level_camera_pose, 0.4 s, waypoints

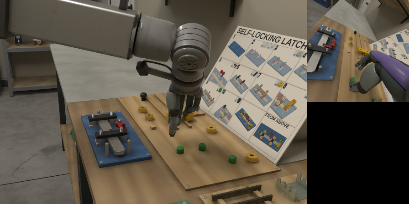R 55 301 657, -7 100 -1, 13 2 99, 45, tips 15 16 122, 23 77 123, 6 75 123, -9 31 78, -18 33 70. Base. Camera 376, 1 35 94, 100 -3 0
R514575414493600499513502599045t500500500i500500500m500500500r500500500l500500500 B500500500

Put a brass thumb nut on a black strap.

R538575408497600500543501590040t500501500i500496500m500497500l501499500
